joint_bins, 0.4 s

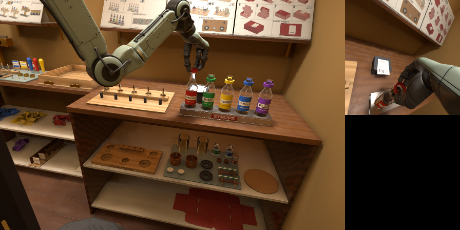R joints 9 18 111 2 -90 -2, 655 -70 234, 3 0 -100, 99 -12 3, 34, tips 20 27 149, 31 80 150, 8 81 150, -14 52 68. Torso joints 787. Base. Camera -76 -617 439, 66 60 -45, 69 -72 4

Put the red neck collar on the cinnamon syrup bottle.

128 126 125 128 133 128 42 128 128 128 128 128 128 128 128 128 128 128 128 128 128 128 128
